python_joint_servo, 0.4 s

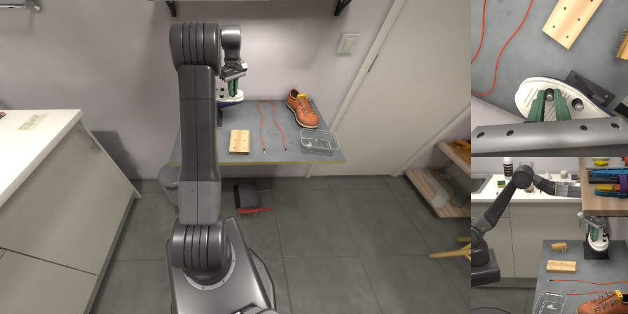R joints 22 50 44 0 87 144, 642 -304 170, -1 0 -100, -25 97 0, 15. Torso joints 409. Camera -95 -30 608, 61 -24 -75, -36 -93 0
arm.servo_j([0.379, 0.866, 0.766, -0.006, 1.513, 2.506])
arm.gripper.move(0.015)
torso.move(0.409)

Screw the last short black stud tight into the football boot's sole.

arm.servo_j([0.379, 0.867, 0.763, -0.005, 1.515, 2.506])
arm.gripper.move(0.030)
